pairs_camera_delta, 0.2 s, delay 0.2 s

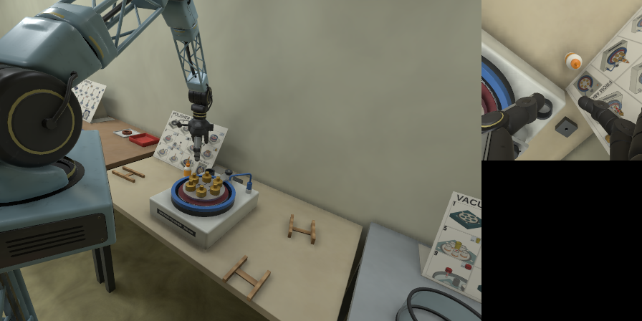R -205 -36 1137, -12 89 44, -6 -45 89, 52, tips 0 -39 176, 30 124 158, 0 36 178, -30 124 157. Base. Camera 630, 13 -90 -41

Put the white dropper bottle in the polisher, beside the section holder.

position x=-33 y=-1 z=+22 rotation rx=+2.2 ry=-16.6 rz=-7.0 grip=+1 thumb thumb_x=+0 thumb_y=+0 thumb_z=+0 index index_x=+0 index_y=+0 index_z=+0 middle middle_x=+0 middle_y=+0 middle_z=+0 ring ring_x=+0 ring_y=+0 ring_z=+0
